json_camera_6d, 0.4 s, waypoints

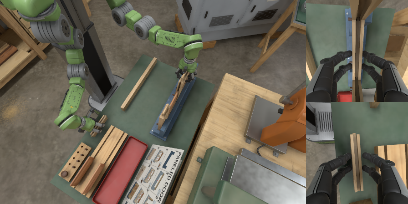R -334 143 967, 28 23 93, 85 40 -36, 25, tips 18 -20 147, 18 21 147, -18 21 147, -18 -22 146. L 189 -146 931, 4 45 89, 88 40 -24, 21, tips 19 18 145, 18 -19 146, -18 -19 146, -18 18 146. Base. Camera 972, 1 -42 -91
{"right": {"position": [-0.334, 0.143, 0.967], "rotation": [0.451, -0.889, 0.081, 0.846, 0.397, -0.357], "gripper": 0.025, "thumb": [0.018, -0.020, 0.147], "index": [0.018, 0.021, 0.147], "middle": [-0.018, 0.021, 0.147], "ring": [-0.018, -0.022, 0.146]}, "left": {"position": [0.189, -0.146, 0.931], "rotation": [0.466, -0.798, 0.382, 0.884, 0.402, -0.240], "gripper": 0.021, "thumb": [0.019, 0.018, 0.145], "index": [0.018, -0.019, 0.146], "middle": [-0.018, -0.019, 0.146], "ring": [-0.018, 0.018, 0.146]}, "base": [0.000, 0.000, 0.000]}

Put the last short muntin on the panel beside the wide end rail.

{"right": {"position": [-0.333, 0.144, 0.970], "rotation": [0.452, -0.888, 0.082, 0.845, 0.397, -0.358], "gripper": 0.001, "thumb": [0.018, 0.009, 0.132], "index": [0.018, -0.019, 0.124], "middle": [-0.018, -0.019, 0.124], "ring": [-0.018, 0.018, 0.124]}, "left": {"position": [0.176, -0.165, 0.908], "rotation": [0.466, -0.798, 0.382, 0.884, 0.402, -0.240], "gripper": 0.034, "thumb": [0.019, 0.026, 0.146], "index": [0.018, -0.025, 0.146], "middle": [-0.018, -0.026, 0.146], "ring": [-0.018, 0.024, 0.146]}, "base": [0.000, 0.000, 0.000]}
